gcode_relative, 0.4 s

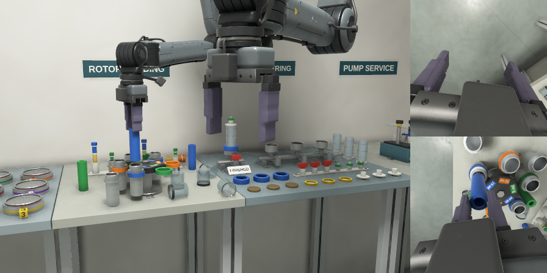R 309 -256 227, 0 0 -100, -16 -99 0, 29. L 505 295 301, 0 0 -100, 0 -100 0, 94. Base. Camera 957 655 394, -71 -68 -18, -69 72 0

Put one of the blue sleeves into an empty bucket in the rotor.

T1 G91 G1 X-1.5 Y0.1 Z-29.7 A-0.2 B0.1 C0.0 S23.2
